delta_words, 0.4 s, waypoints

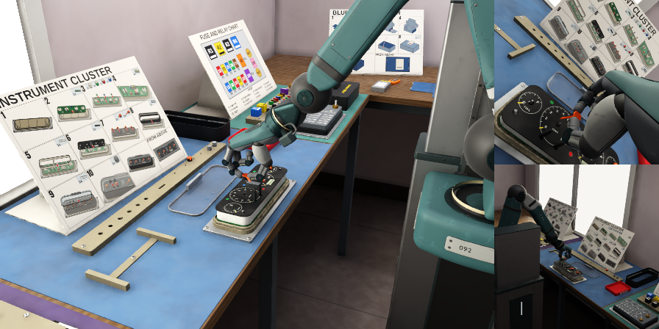R -8 434 835, -6 100 3, -91 -7 41, 3, tips 18 34 106, 19 58 108, 6 45 63. Base. Camera 514, 0 43 90, 100 1 0

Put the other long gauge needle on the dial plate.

R left 1 down 17 near 2 close 3t500504498i501495497m500500500 B500500500
